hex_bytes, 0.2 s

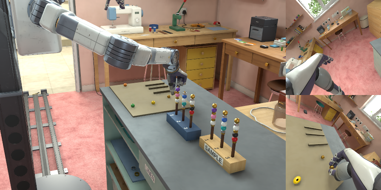R 144 528 1368, 1 100 0, 48 -1 88, 8, tips 15 36 124, 24 59 125, 6 60 125, -10 41 58, -21 40 53. L -164 206 1894, 0 100 0, -79 0 -61, 96, tips 15 12 123, 21 -106 124, 4 -106 125, -13 -107 122, -28 -104 102. Base. Camera 591, 0 37 93, 100 0 0

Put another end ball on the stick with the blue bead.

73069866F80B8137BBFFF800800800800800800800800800800800800800800800800800800800800800000800800800800800800800800800800800800800800800800800800
